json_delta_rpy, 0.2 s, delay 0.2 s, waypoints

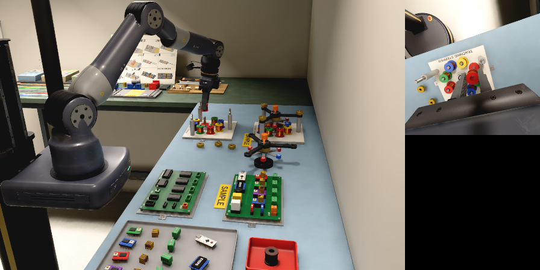R 365 492 90, -16 1 -99, 6 100 0, 26. Base. Camera 570 -952 540, -14 92 -37, 99 14 -3

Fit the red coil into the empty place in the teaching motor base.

{"arm": {"position": {"x": 0.0, "y": 1.5, "z": -13.1}, "rotation": {"roll": 0.1, "pitch": 0.1, "yaw": 1.2}, "grip": 0.00}, "base": {"forward": 0.1, "left": -0.2, "turn_left": 0.0}}
